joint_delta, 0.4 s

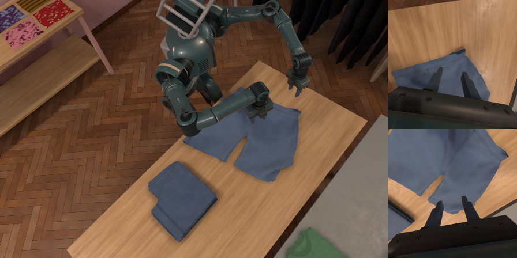R joints 109 45 -96 97 -77 93 93, 479 -204 1044, 5 2 -100, 65 76 5, 44. L joints 109 10 -115 63 -64 78 -79, 568 58 978, 3 -1 -100, 81 -58 3, 44. Torso joints 365. Base. Camera 644 -841 2135, -33 37 -87, 87 47 -12

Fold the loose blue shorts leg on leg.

R478515476417460464559500 L483489485484494474589500 B500500500
